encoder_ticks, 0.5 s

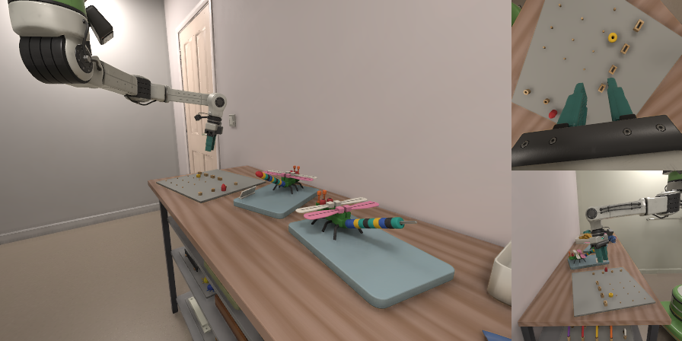R joints -44 86 95 66 -80 -94 35, 888 130 173, -12 19 -98, 83 55 1, 33. Torso joints 517. Base. Camera 154 -761 325, 75 62 -23, 63 -78 -1
1543,3023,3126,2793,1132,977,2444,33,517,0,0,2048

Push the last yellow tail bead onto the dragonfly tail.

1492,2989,3107,2807,1135,1027,2422,33,517,0,0,2048
